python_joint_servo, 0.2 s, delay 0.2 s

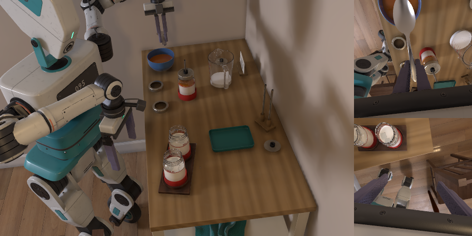R joints 127 31 -103 110 -58 86 -117, 370 -98 262, 0 0 -100, 21 -98 0, 128. L joints 85 135 -68 104 -64 104 -78, 132 566 239, 19 -24 -95, 80 60 1, 13. Torso joints 345. Base. Camera 982 -730 1163, -40 62 -67, 88 47 -8
right.servo_j([2.213, 0.536, -1.802, 1.921, -1.018, 1.502, -2.047])
right.gripper.move(0.128)
left.servo_j([1.491, 2.364, -1.186, 1.822, -1.109, 1.811, -1.356])
left.gripper.move(0.013)
torso.move(0.345)
base.move(0.000, 0.000, 0.000)

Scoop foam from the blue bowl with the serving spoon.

right.servo_j([2.213, 0.539, -1.802, 1.923, -1.019, 1.502, -2.049])
left.servo_j([1.486, 2.358, -1.181, 1.821, -1.108, 1.812, -1.350])
left.gripper.move(0.000)
base.move(0.000, 0.000, 0.033)
